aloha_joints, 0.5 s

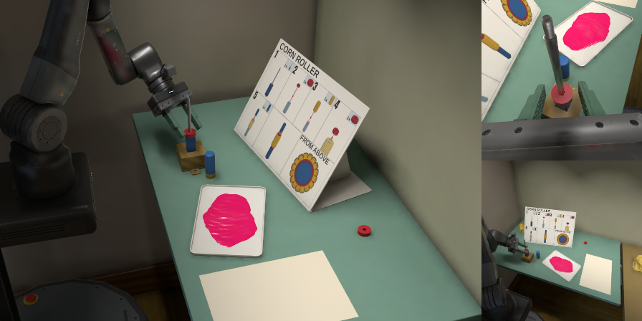R joints -40 40 122 -68 55 -22, 443 67 111, 40 -66 -64, -85 -52 0, 48. Torso joints 453. Base. Camera 215 -1463 1125, 19 79 -59, 97 -24 0
[-0.694, 0.701, 2.122, -1.184, 0.958, -0.386, 0.44, 0.453, 0.000, 0.000, 0.000]

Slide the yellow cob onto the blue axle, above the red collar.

[-0.797, 0.686, 2.070, -1.067, 1.009, -0.423, 0.80, 0.453, 0.000, 0.000, 0.000]
